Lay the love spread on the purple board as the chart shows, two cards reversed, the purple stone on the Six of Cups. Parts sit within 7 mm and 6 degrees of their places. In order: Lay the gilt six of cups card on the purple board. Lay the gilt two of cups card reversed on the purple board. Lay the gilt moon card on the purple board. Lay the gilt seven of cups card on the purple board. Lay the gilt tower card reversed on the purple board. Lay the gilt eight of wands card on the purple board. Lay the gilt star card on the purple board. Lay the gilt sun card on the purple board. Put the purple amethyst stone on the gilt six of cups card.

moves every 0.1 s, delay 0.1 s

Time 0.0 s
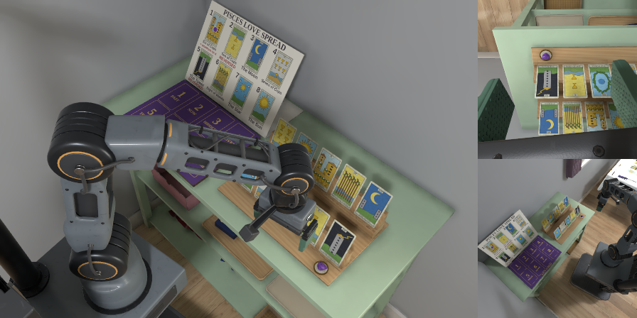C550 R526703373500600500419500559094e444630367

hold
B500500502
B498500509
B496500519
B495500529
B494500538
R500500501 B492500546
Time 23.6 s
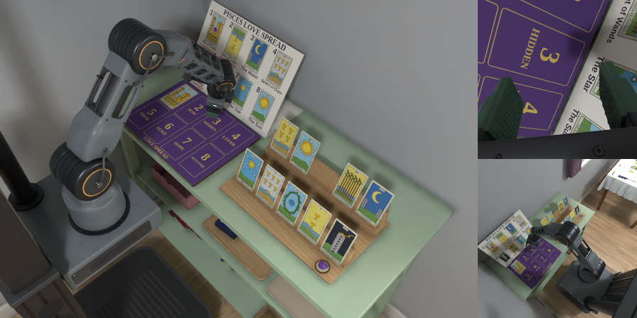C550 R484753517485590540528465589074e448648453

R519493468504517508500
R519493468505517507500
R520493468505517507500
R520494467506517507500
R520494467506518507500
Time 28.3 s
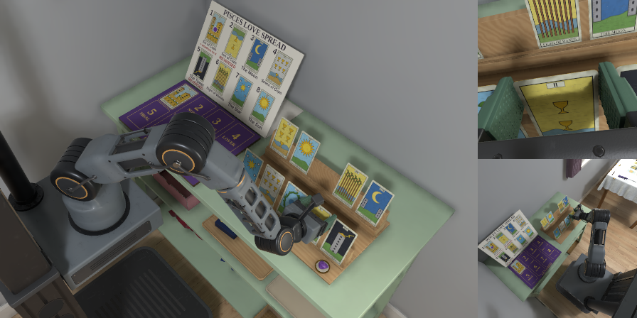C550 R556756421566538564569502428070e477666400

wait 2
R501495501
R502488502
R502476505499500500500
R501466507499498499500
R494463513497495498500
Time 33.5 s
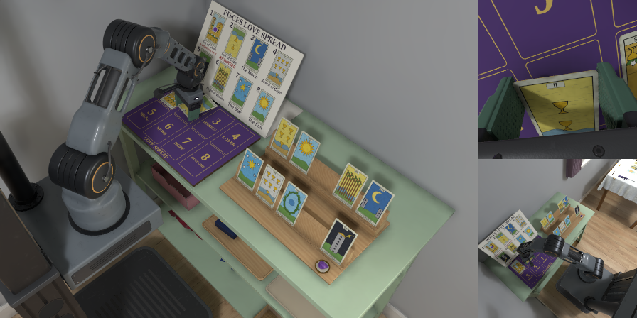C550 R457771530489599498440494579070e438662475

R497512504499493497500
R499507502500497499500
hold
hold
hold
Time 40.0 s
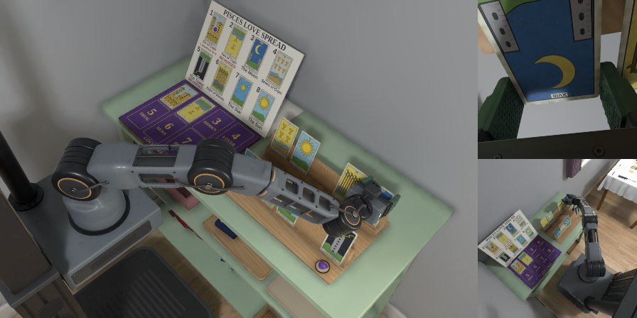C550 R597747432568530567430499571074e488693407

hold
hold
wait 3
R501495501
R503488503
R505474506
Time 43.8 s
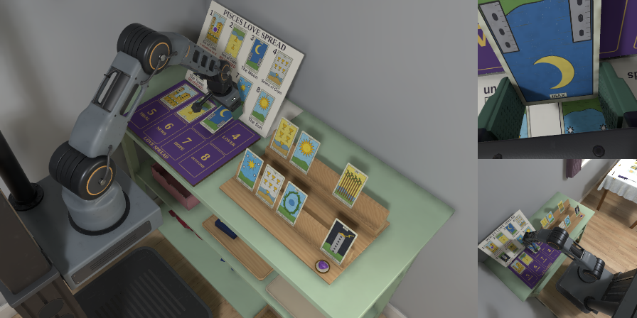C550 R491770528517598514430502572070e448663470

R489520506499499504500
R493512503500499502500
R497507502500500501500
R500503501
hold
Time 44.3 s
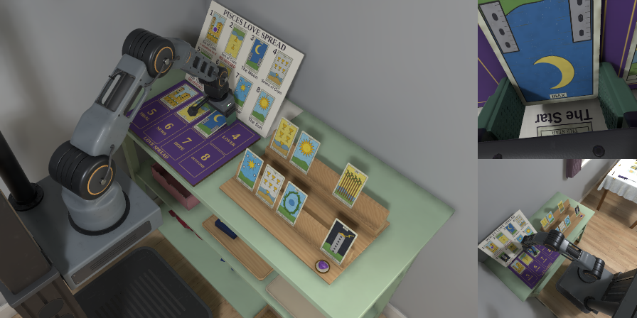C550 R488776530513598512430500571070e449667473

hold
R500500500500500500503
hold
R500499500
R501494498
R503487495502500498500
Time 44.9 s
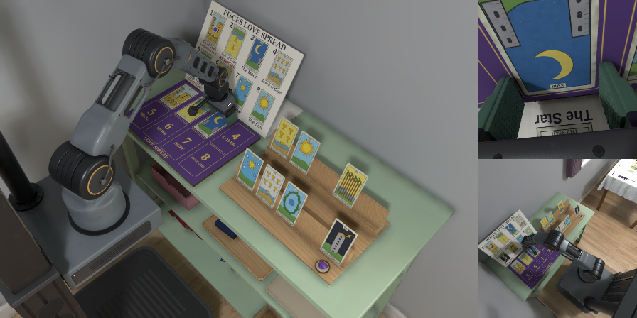C550 R488776530513598512430500571073e449667473

R508477486506500494500
R512471476508499491500
R517469466510499490500
R521473460511500489500
R522476457511500489500
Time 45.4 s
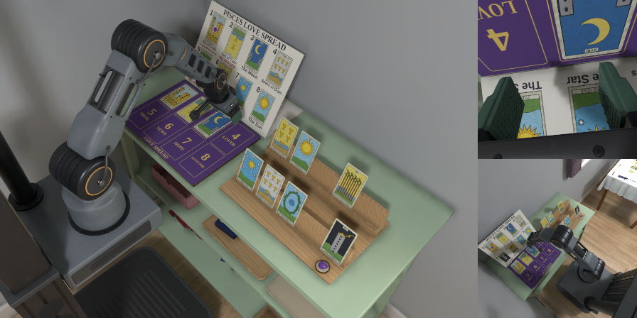C550 R495762516528592527429500571073e446651459

R521477456510500489500
R522477455510500489500
R522477454510500488500
R521478454510500489500
R521478454510500489500
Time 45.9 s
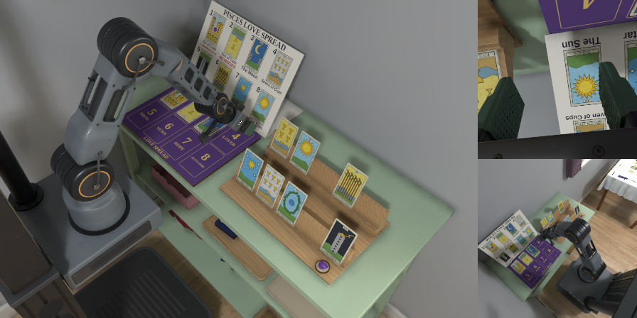C550 R505751495543579543429501571073e445642445

R519480452510501488500
R518483450510501488500
R516489449510501489500
R516496449510500490500
R516506451510500490500
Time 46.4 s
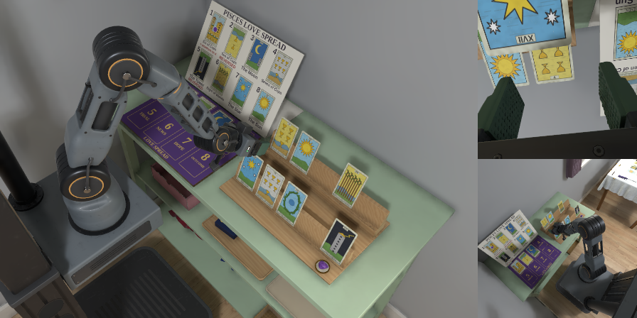C550 R514742470558560556430501571073e445638429

R516514454510501490500
R518521462510501491500
R518523471509500492500
R515520483507500493500
R509513492504500495500
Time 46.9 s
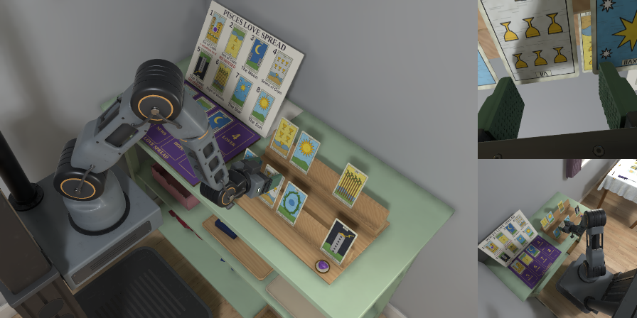C550 R523751449566539564430500571073e463648418

R504507498
hold
hold
hold
R501500501
R503501503501500501500
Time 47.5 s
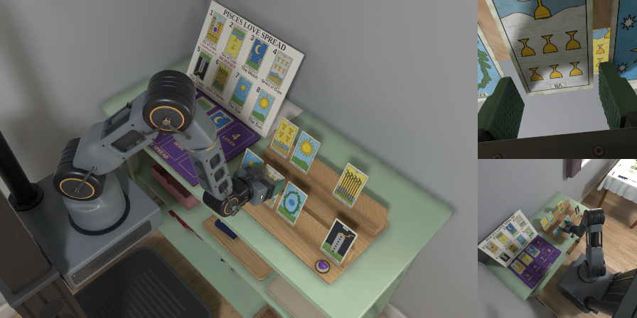C550 R525753449567535565430500571073e469653416

R505501504
R505502505501501501500
R504502504
R504502504
R503501503
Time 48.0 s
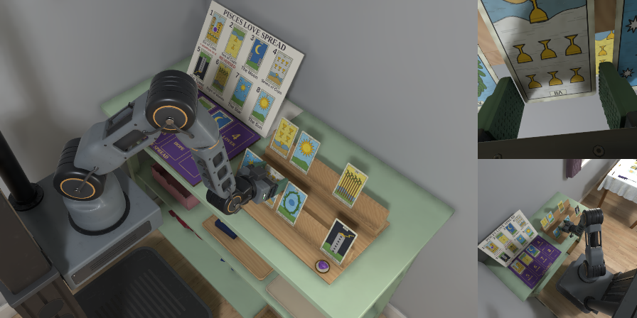C550 R527754451567535565431498572073e470655418

R502501502
hold
hold
R500500500500500500496
hold
hold
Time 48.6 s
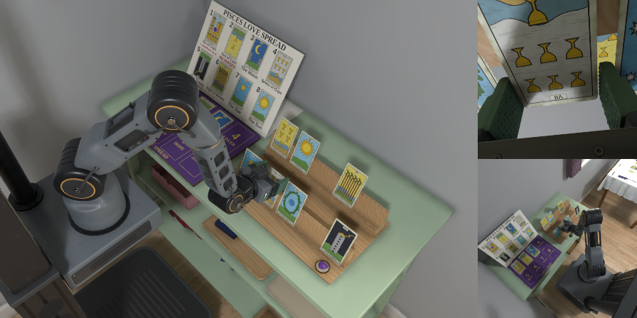C550 R527754451567535565431498572071e470655418

hold
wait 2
R501495501
R502488502
R503475503
R503463504499500501500
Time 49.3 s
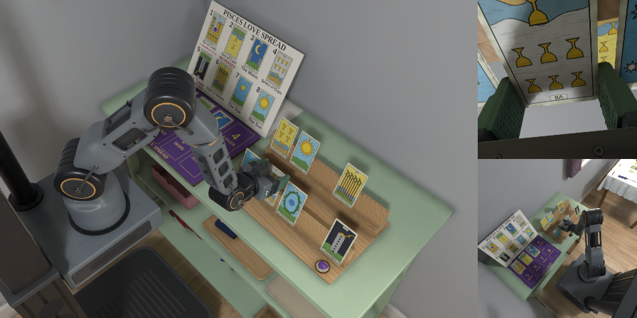C550 R528749452567535565431498572070e466651418

R501454507497501501500
R499451512494503501500
R498453521493504501500
R498459530493504501500
R500474539492503502500
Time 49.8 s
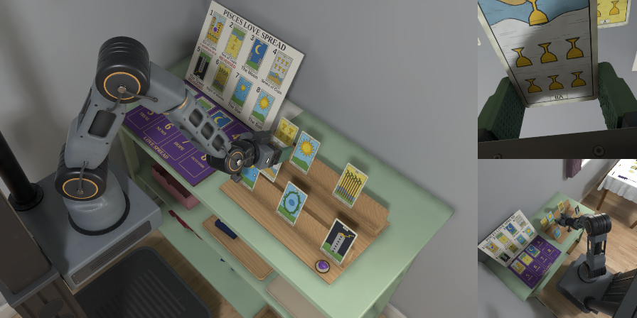C550 R528726461569543558434504575070e444636422

R502488546492502504500
R501505548492501507500
R499519547491500509500
R494528542489500511500
R488532538488500513500
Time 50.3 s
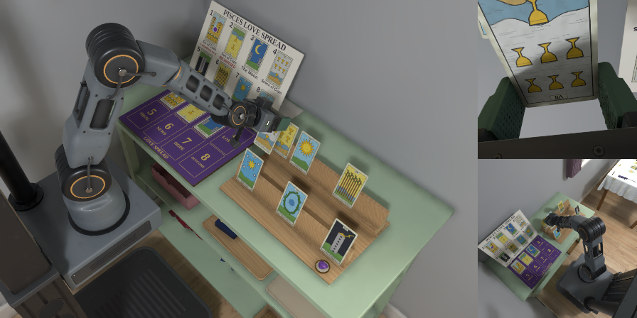C550 R528730484563561548435509575070e444638433

R483532533488500514500
R481532528488500514500
R479532525488499515500
R477532524488499516500
R476533524489500516500
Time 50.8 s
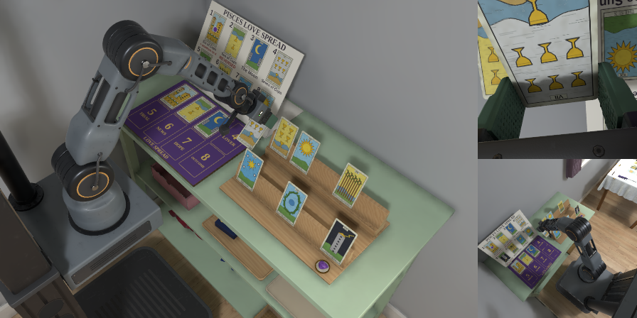C550 R518747499544584531432508573070e449645446

R477534523490500516500
R479536521490500515500
R481537520490500515500
R483537517490500515500
R485535514491499513500
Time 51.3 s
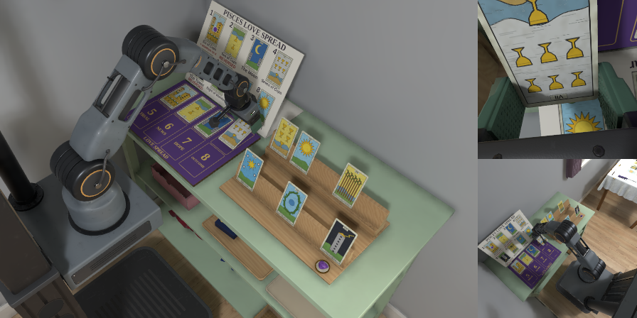C550 R507766510518597513431503572070e455658460

R490529510494500510500
R494522506496500507500
R497514503
R499508501
R500503500500500500500
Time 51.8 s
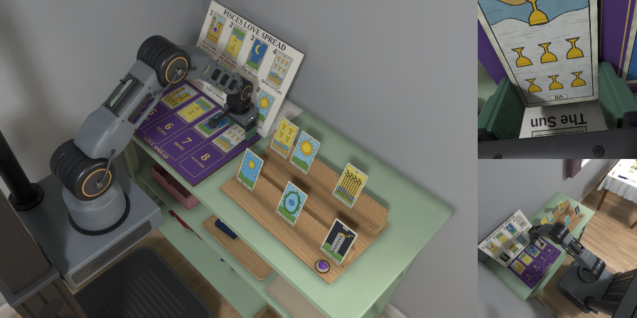C550 R504776513507600506431500572070e458667465

hold
hold
hold
R500500500500500500507
hold
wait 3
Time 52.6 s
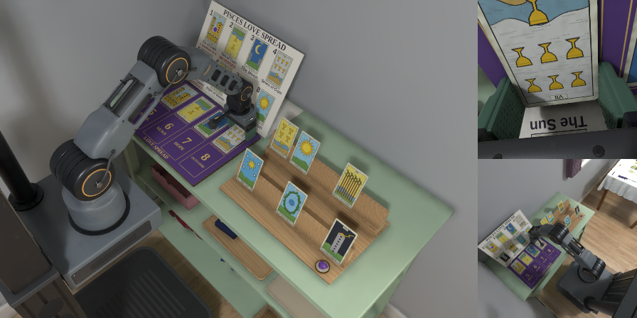C550 R504777513507600506431500572071e458668465

hold
R500497500500501501500
R500493499501502501500
R499488497502505502500
R496483494503509505500
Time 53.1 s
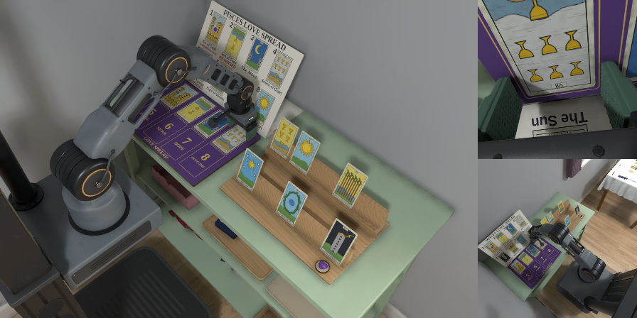C550 R504774512506600507433498575077e458666464

R494480492504513507500
R494479490505515508500
R493480487505516508500
R492482486505516509500
R492483485505516509500
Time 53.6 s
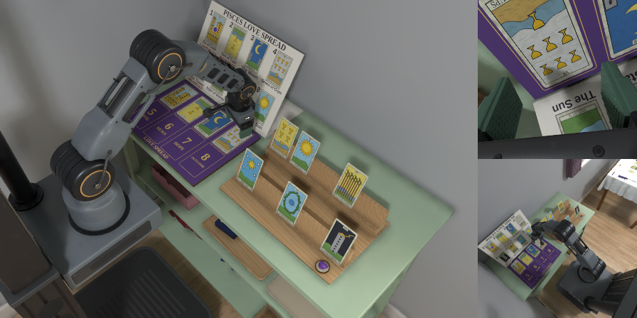C550 R500764507495599516457484589077e456657457

R493483483505516509500
R494484482505516509500
R495485481506516508500
R496486480506516508500
R497486479505516509500
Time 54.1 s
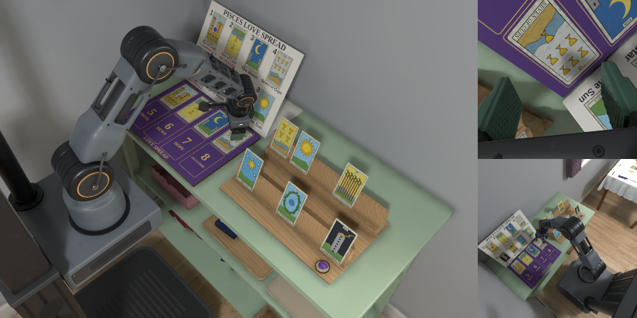C550 R497756497487595528488470595077e454649447

R498487479505516509500
R500488479506516508500
R503489478506516508500
R505490477506517508500
R507491477506516508500
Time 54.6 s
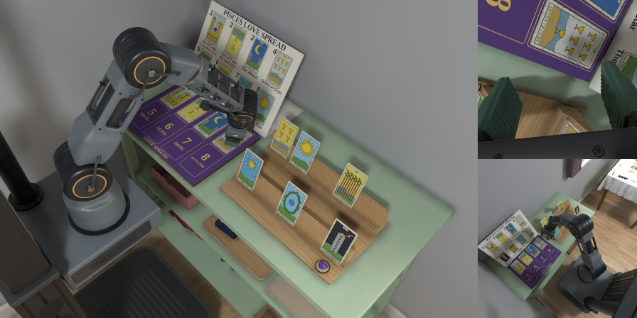C550 R498749485484589543522461589077e453644437

R510492476507516507500
R513493476507516507500
R515494475506517507500
R517495475507517507500
R519496474507516507500
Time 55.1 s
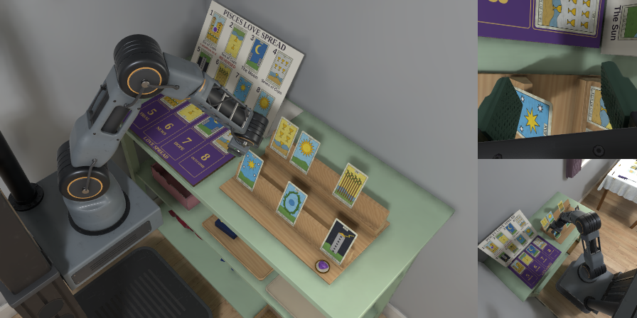C550 R504746474488582556550456575077e454643430

R521497473507516507500
R523498472507517506500
R524498472508517506500
R525499472508516506500
R526499472508516505500
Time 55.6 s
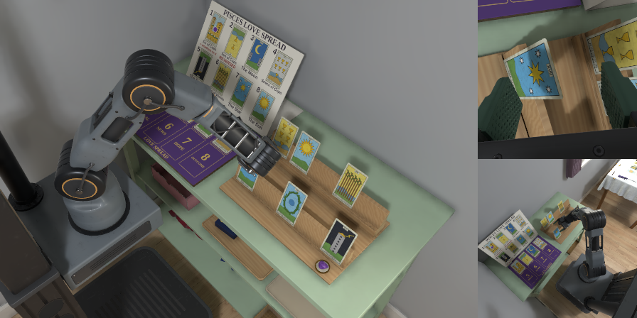C550 R517744458499571571576455546077e460646419

R525499471508516505500
R525499470508516505500
R524500471508516506500
R524500471509516505500
R524499471509516505500
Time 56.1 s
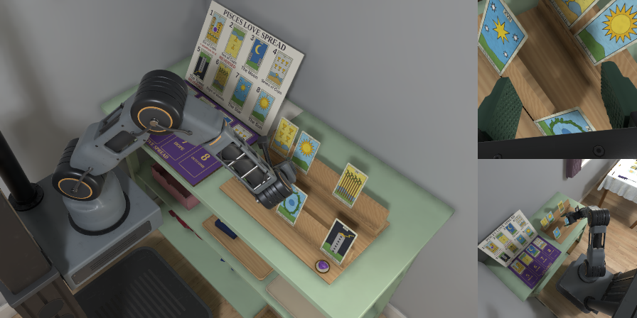C550 R530744443514560579590459515077e466651410

R524500471508517505500
R523500471508517505500
R523501472509516505500
R523501471509516505500
R524501471509516505500
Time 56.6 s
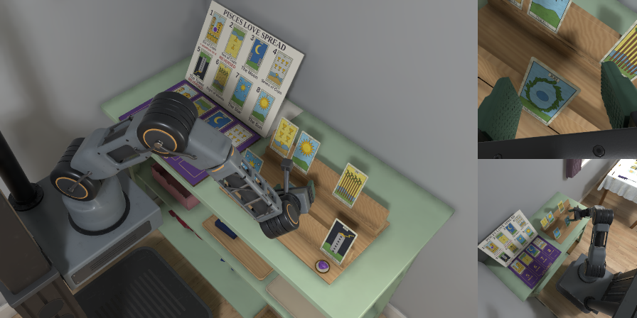C550 R542745427533550580593468481077e470657401

R524502471509516505500
R524503472509516505500
R525504473509516505500
R525505475509516505500
R526508477509516505500
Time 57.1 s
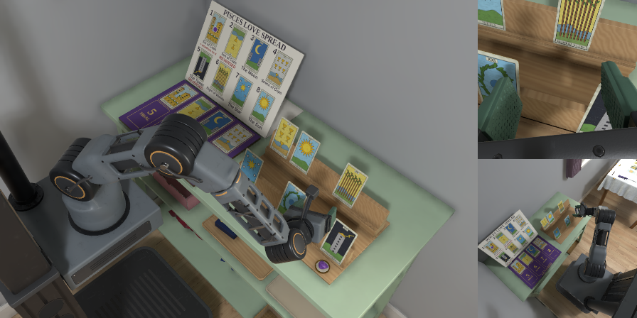C550 R555746413552541575585483451077e474664394

R526510479509516505500
R526511482510516505500
R522510487508513505500
R516508492506509503500
R509505496503506502500
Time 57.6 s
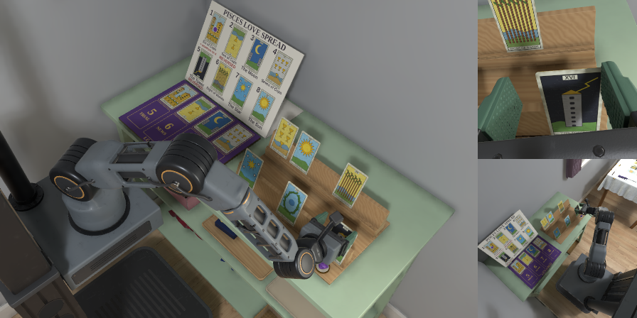C550 R567751404566535567571499430077e478673392

R504503498
R501500500500501500500
hold
hold
R501503501500500501500
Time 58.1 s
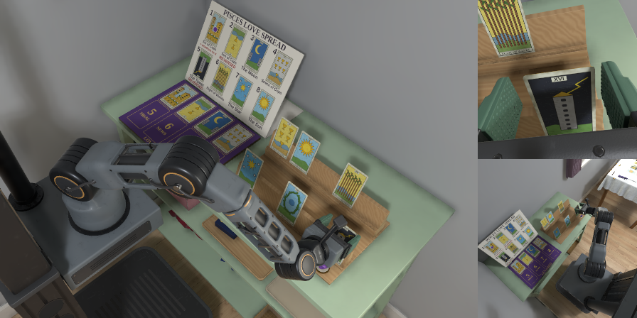C550 R568752404567535565569500428077e478674392

R502505501
R503507502499501502500
R504508503499501503500
R505506504
R504504504
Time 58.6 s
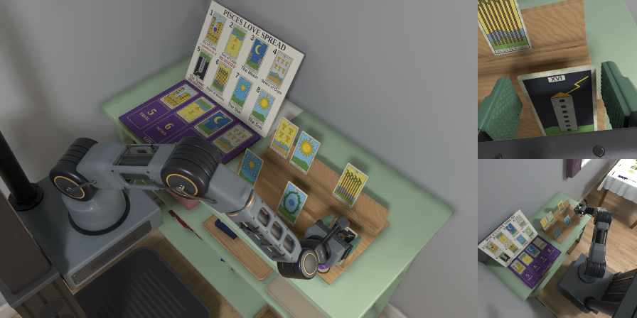C550 R570755405567538564569502427077e479676392

R503502503
R502502503
hold
hold
R500500500500500500492
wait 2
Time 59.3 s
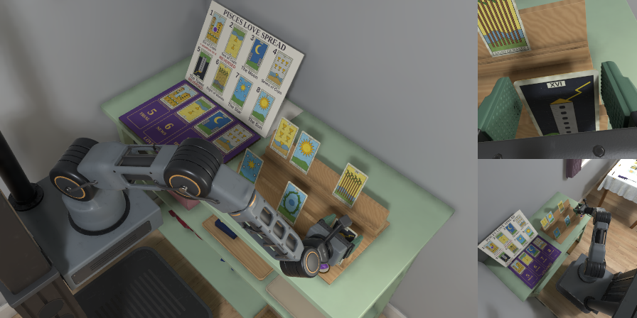C550 R571756406567538564569502427077e480677393

hold
hold
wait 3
R501494501
R502487502
R502475505499499500500
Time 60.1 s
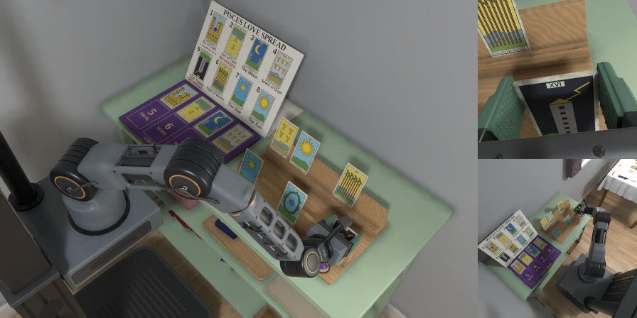C550 R571755406567538564569502427070e480676394

R500466508498498500500
R491464516495495500500
R479471524492491501500
R469479531490487501500
R463487534489485501500
